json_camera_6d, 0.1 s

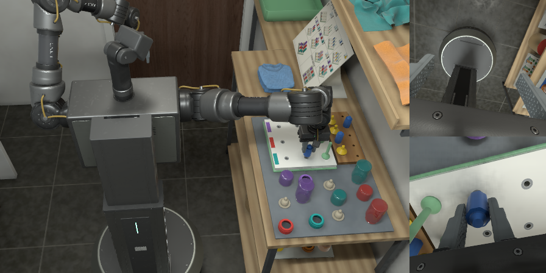R 410 49 1762, -3 64 76, -100 4 -7, 29. L -288 -305 1784, -2 65 76, 100 -5 7, 110. Base. Camera 1458, 2 -64 -76
{"right": {"position": [0.410, 0.049, 1.762], "rotation": [0.078, 0.764, -0.640, -0.997, 0.043, -0.071], "gripper": 0.029}, "left": {"position": [-0.288, -0.305, 1.784], "rotation": [-0.087, -0.762, 0.642, 0.996, -0.052, 0.073], "gripper": 0.110}, "base": [0.000, 0.000, 0.000]}

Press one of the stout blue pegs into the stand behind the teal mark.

{"right": {"position": [0.411, 0.055, 1.771], "rotation": [0.078, 0.765, -0.640, -0.997, 0.044, -0.070], "gripper": 0.000}, "left": {"position": [-0.288, -0.305, 1.784], "rotation": [-0.087, -0.762, 0.642, 0.996, -0.052, 0.073], "gripper": 0.110}, "base": [0.000, 0.000, 0.000]}
